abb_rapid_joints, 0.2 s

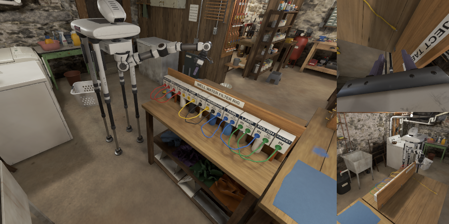R joints -57 113 110 34 57 114 -11, 707 405 1129, -23 -18 -96, 58 -81 1, 47. Torso joints 668. Base. Camera 1478 -626 1625, -58 56 -59, 67 74 4
MoveAbsJ [-57.1,112.5,110.2,33.8,57.2,114.5,-11.2], vmax, fine, tool0;
g_MoveTo 47.5;
Set_torso [667.9];
Set_base [0.0,0.0,0.0];

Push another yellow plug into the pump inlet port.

MoveAbsJ [-60.5,108.7,110.2,37.9,54.2,107.5,-30.8], vmax, fine, tool0;
g_MoveTo 48.1;
Set_base [0.0,0.1,0.0];
